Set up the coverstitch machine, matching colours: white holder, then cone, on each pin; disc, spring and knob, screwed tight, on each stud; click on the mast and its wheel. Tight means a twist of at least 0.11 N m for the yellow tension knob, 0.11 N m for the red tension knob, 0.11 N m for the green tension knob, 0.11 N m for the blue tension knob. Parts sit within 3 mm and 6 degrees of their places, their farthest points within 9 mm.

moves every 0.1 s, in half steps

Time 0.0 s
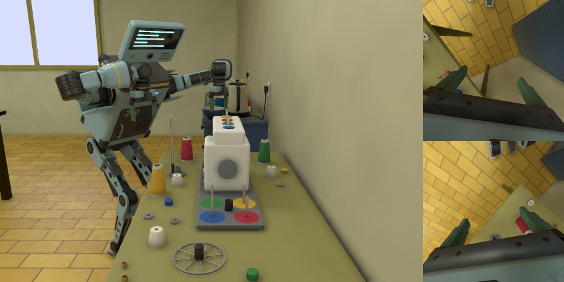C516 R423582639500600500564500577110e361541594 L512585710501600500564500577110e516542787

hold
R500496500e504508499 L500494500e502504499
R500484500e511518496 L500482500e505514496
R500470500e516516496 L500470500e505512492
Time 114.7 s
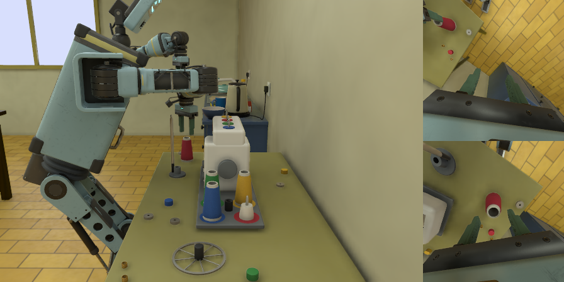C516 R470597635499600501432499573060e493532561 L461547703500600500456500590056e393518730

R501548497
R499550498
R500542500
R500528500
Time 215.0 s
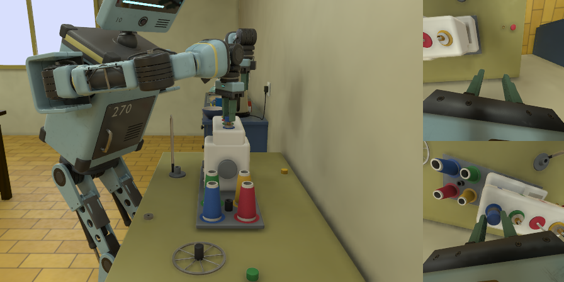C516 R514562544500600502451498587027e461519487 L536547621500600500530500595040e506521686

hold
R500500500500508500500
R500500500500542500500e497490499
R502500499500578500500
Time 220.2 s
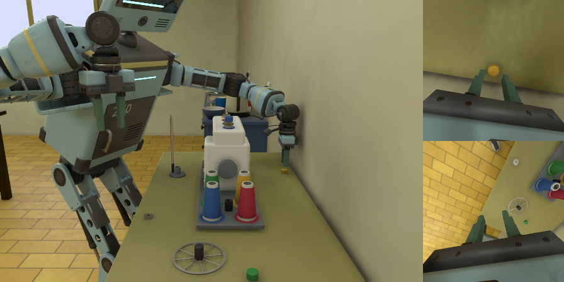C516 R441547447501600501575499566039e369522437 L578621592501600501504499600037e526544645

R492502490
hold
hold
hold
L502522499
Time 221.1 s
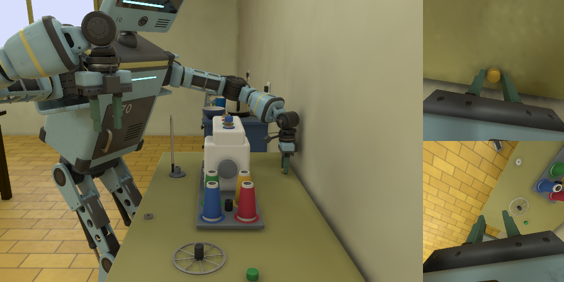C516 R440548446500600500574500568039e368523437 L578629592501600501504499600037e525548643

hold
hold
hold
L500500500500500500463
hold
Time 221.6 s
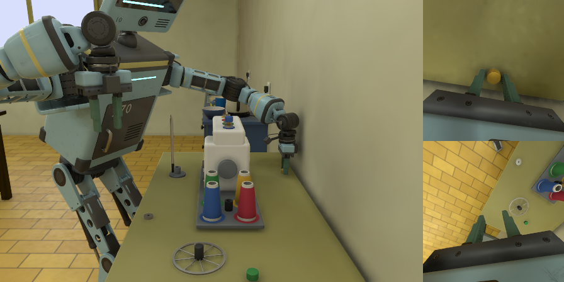C516 R440548446500600500574500568039e368523437 L579630592501600501504499600031e525549643

hold
hold
hold
hold
L498478501
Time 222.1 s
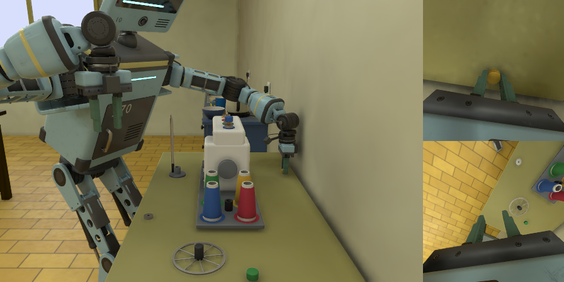C516 R440548446500600500574500568039e368523437 L578630592501600501504499600026e525549643

L498454501
L496430500500498500500
L489416498
L480402499500496500500
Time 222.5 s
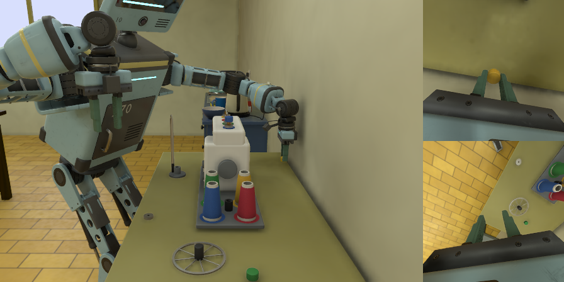C516 R440548446500600500574500568039e368523437 L577614592502600500503499600026e526542647

L467398497501494502500e496448536
L454400498e494448536
L445404497501496502500
L438410495
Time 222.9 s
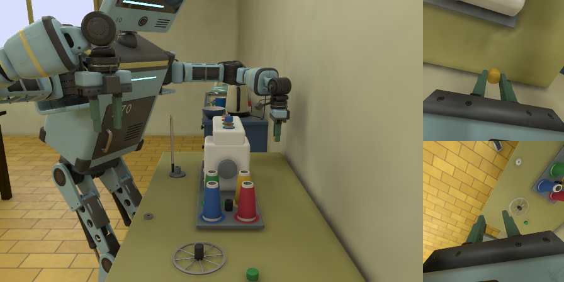C516 R440548446500600500574500568039e368523437 L566592591501600500499500600026e524532655

L432414495500496500500
L426420495500496500500
L421422493501496502500
L419426494501496502500
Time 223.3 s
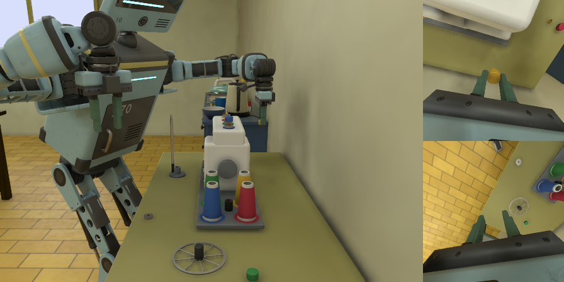C516 R440548446500600500574500568039e368523437 L550575590501600500496500600026e522526662

L416428493501496502500
L412432494501496502500e494468507
L412434492501496502500e495468504
L410440493501496502500e498470501
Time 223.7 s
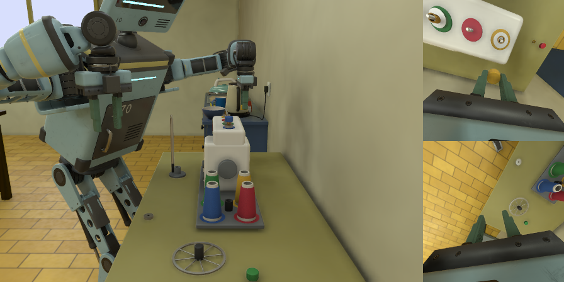C516 R440548446500600500574500568039e368523437 L533561589501600500493500600026e520519664

L412448492501496502500e497474499
L425474494e500482494
L443500495499498503500
L469516497
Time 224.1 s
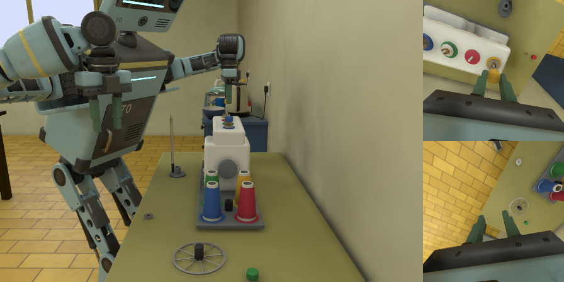C516 R440548446500600500574500568039e368523437 L516555587501600500491500600026e520515663

L489522498
L499516498500500500500
hold
hold
hold
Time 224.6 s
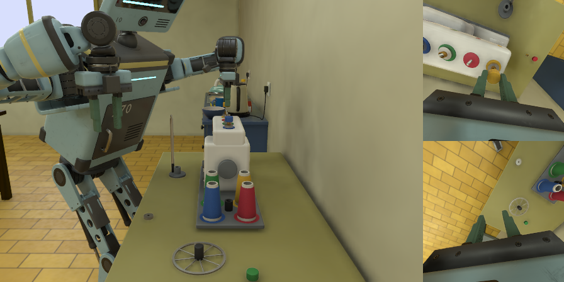C516 R440548446500600500574500568039e368523437 L516558587501600500491500600026e520517663

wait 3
L500508500
L500514500
L500516500
L500516500
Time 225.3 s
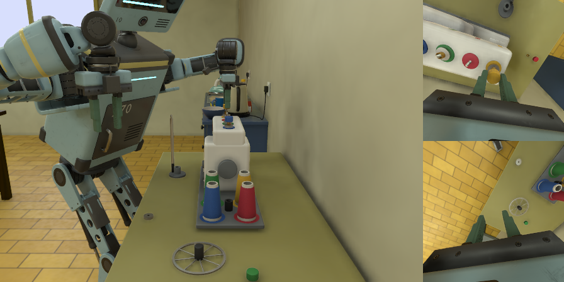C516 R440548446500600500574500568039e368523437 L516561587501600500491500600026e520518664

L500514500
L500512500
L500508500
hold
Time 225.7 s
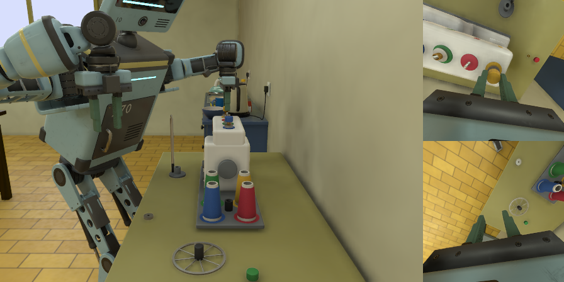C516 R440547446500600500574500568039e368523437 L516562587501600500491500600026e520519664

hold
L500506500500542500500
L499506498500584500500e501504497
L499506498500600500500
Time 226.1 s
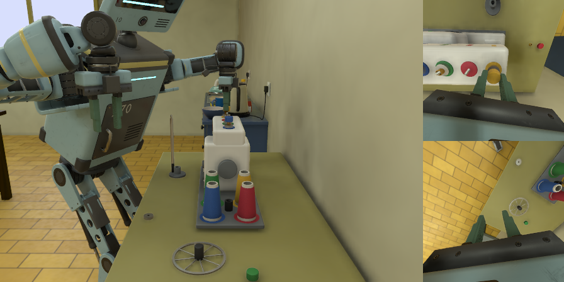C516 R440547446500600500574500568039e368523437 L516562587501600500530500595026e521519664

L499506498500604500500
L499506498500606500500e501506497
L499506498500604500500
L499506498500604500500
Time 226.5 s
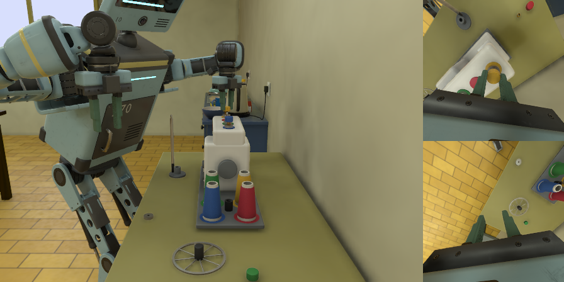C516 R440547446500600500574500568039e368523437 L516562587501600500588499547026e521520663

L497506499501598502511
L499506498501560502500
L499506498500522500500
L500500500
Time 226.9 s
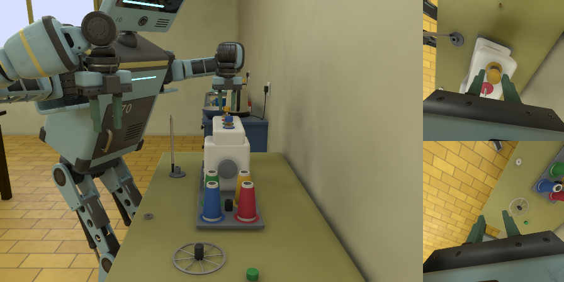C516 R440548446500600500574500568039e368523437 L516563587501600500599499513037e521522663

hold
hold
hold
L500500500500456500500e498488501
L500500500500410500500
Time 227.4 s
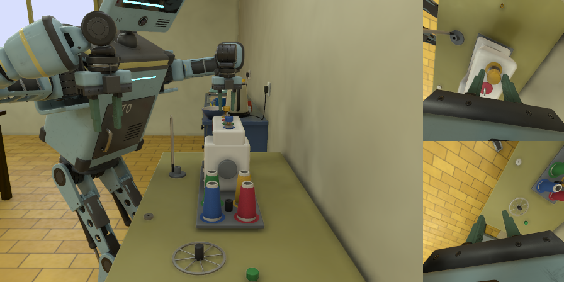C516 R440548446500600500574500568039e368523437 L516563587501600500597499525037e521521663

L500498500500392500500
L500498500500392500500
L500500500500394500500e498488505
L500500500500392500500
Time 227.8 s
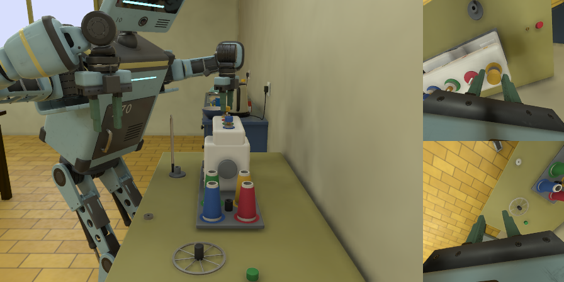C516 R440547446500600500574500568039e368523437 L516563587501600500549499587037e521520663

L498498501500390500500
L499500503500392500500
L501500502499392498500e498490505
L500500500499392498500
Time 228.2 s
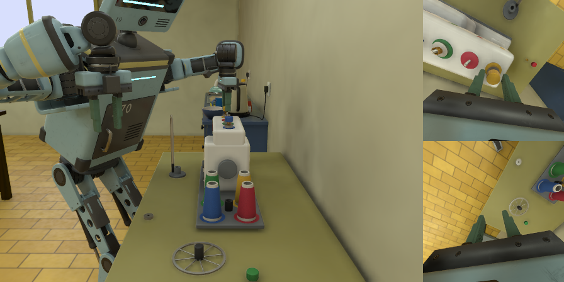C516 R440548446500600500574500568039e368523437 L516563587501600500470500595037e520518664

L499500498500392500500
L500500500498392501500e500494500
L500500500500392500500
L500500500500392500500e496490501
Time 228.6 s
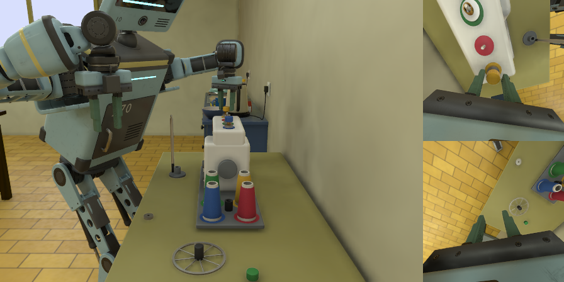C516 R440547446500600500574500568039e368522437 L516563587501600500415501553037e520517664

L500500500500392500500
L500500500499392498500
L500500500499392498500e496490501
L500500500500392500500
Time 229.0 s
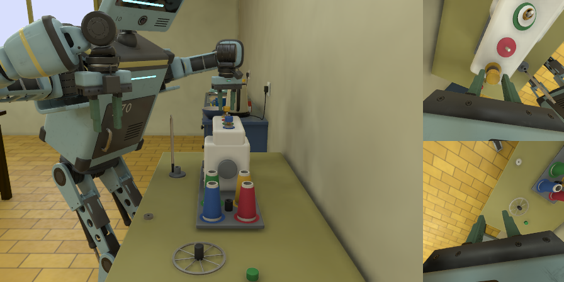C516 R440548446500600500574500568039e368523437 L516563587501600500406501465037e520515664

L500500500500390500500
L500498500500392500500e497488503
L500500500500394500500
L500500500500392500500
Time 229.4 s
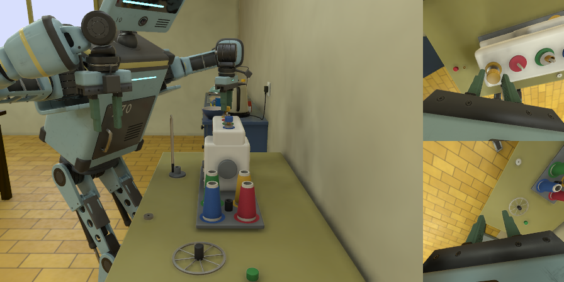C516 R440547446501600500574500568039e368523437 L516563587501600500461500408037e519513664

L500502500500390500500
L500500500500392500500e496488501
L500500500500392500500
L500500500500392500500
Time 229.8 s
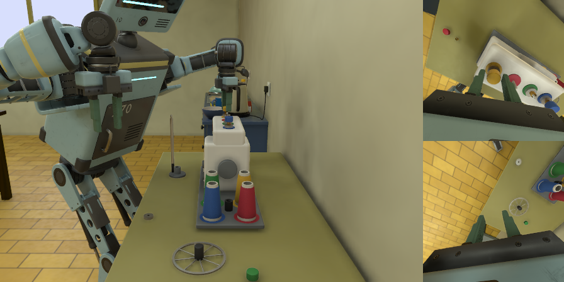C516 R440548446500600500574500568039e368523437 L516563587500600500541500409037e519511665

L500500500500392500500e497488497
L500500500502398499500
L500500500502436499500
hold
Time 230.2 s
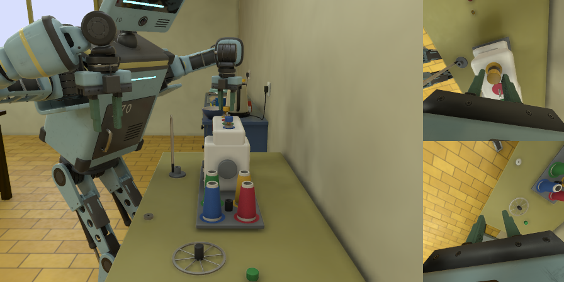C516 R440548446500600500574500568039e368523437 L516563587501600500589500454037e518509664

L500500500
L500500500500500500463
hold
hold
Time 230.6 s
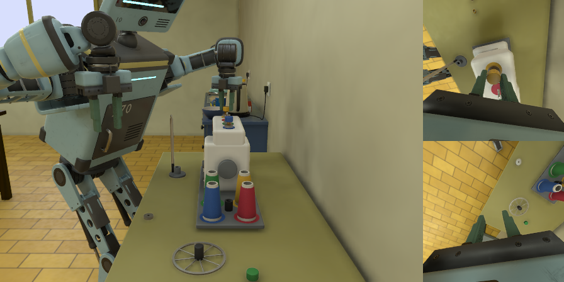C516 R440548446500600500574500568039e368523437 L516563587501600500590499456027e518509664

hold
L498500501500508500500
L498500501498546501500
L498500501500586500500
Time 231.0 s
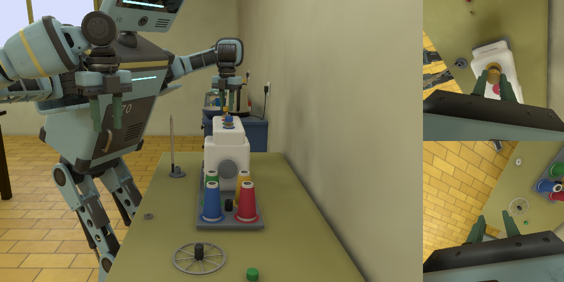C516 R440548446500600500574500568039e368523437 L516563587501600500582499443026e518510665

L498500501500606500500e502508499
L500500500500610500500
L500500500500610500500e501504502
L500500500501610502500
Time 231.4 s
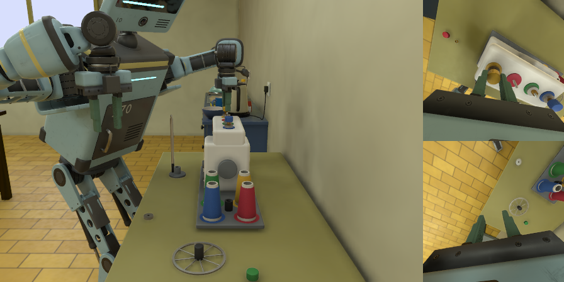C516 R440547446500600500574500568039e368523437 L516563587501600500516500401026e519512665

L500500500501608502500
L500500500500608500500
L500500500500608500500e500502500
L499500498501610502500
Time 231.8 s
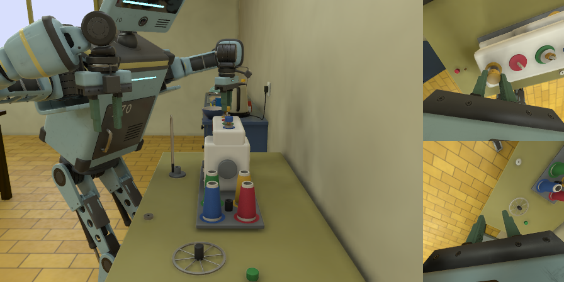C516 R440548446500600500574500568039e368523437 L516563587501600500439501421026e519513665

L499500498500608500500
L499500498500608500500
L499500498501610502500e503508501
L499500498500608500500
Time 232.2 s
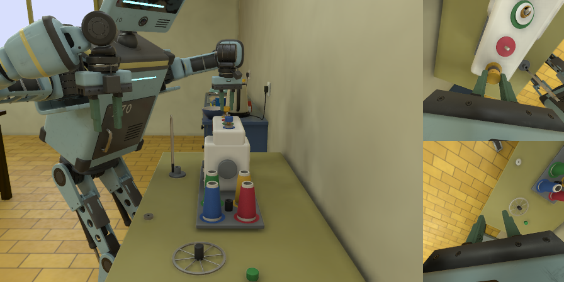C516 R440547446500600500574500568039e368523437 L516563587501600500401501489026e520515664

L499500498500610500500
L499500498501608502500e500504496
L499500498500608500500
L497500499500610500500
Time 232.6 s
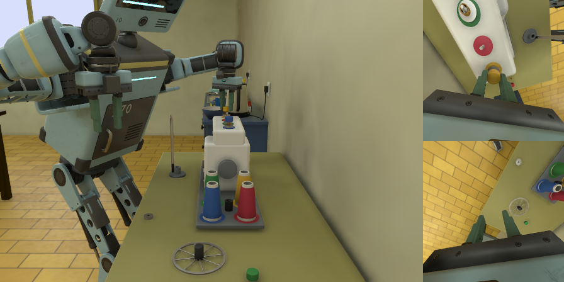C516 R440548446500600500574500568039e368523437 L516563587501600500424501565026e520517664

L497500499503610501500
L497500499503608501500e503502497
L497500499501608502500
L497500499501608502500
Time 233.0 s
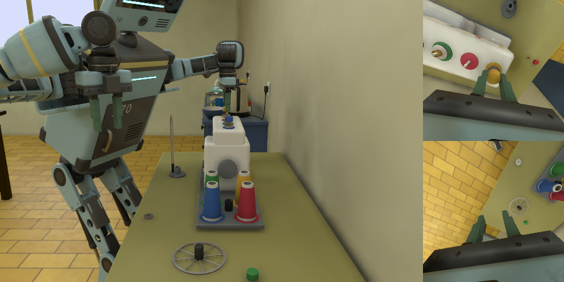C516 R440547446500600500574500568039e368523437 L516563587501600500496501600026e520519664

L498500501502608499500
L498500501502610499500e501500497
L498500501502610499500
L498500501502608499500
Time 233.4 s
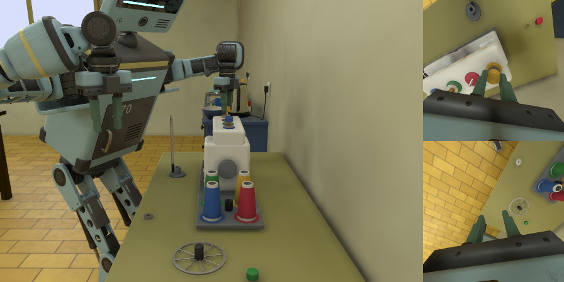C516 R440548446500600500574500568039e368523437 L516563587501600499570500571026e521520664

L498500501502608499500
L498500501502602499512e502506495
L498500501502564499500
hold
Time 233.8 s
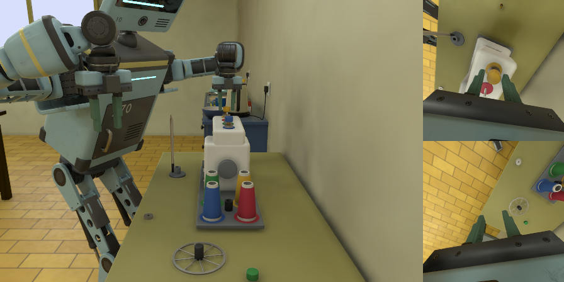C516 R440547446500600500574500568039e368522437 L516563587500600500599500515038e521522663

L500500500502504499500
hold
hold
hold
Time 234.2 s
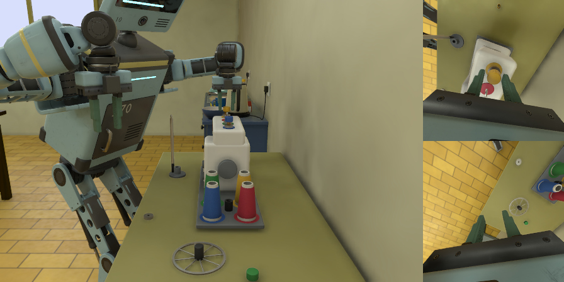C516 R440548446500600500574500568039e368523437 L516563587501600500600499510038e521522663

L502500499500454500500
L502500499499408498500e499492503
L500500500499392498500
L498500501498392501500
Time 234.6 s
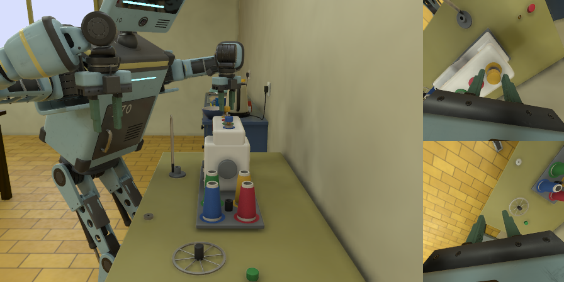C516 R440548446500600500574500568039e369523437 L516563587501600500574499567038e521521663

L500500500498392501500e497490503
L500500500500390500500
L500500500500392500500
L500500500500390500500e499492503
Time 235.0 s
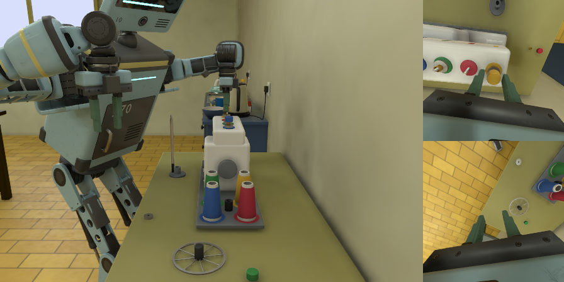C516 R440548446500600500574500568039e368523437 L516563587501600500501500600038e521519664

L500500500500390500500
L500500500500392500500
L500500500500392500500e500492504
L500500500499392498500
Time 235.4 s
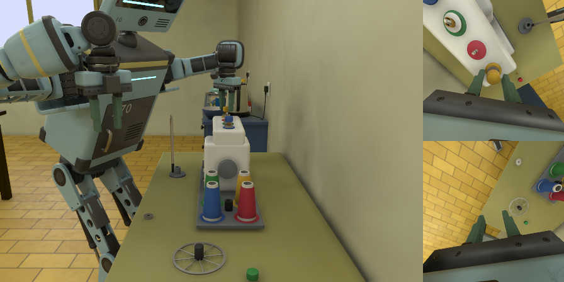C516 R440547446500600500574500568039e368523437 L516563587500600500428500569038e520517664

L500500500499390498500
L500500500500390500500e496492501
L500500500500392500500
L500500500500392500500
